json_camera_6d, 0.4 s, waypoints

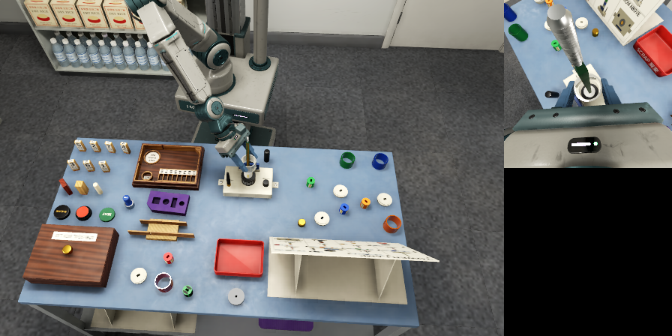R -10 -20 1303, 52 70 49, -53 72 -45, 48. Base. Camera 1234, 0 -54 -84
{"arm": {"position": [-0.010, -0.020, 1.303], "rotation": [0.668, 0.020, -0.744, -0.529, 0.717, -0.455], "gripper": 0.048}, "base": [0.000, 0.000, 0.000]}

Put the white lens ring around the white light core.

{"arm": {"position": [-0.010, 0.003, 1.339], "rotation": [0.669, 0.023, -0.743, -0.531, 0.714, -0.456], "gripper": 0.039}, "base": [0.000, 0.000, 0.000]}
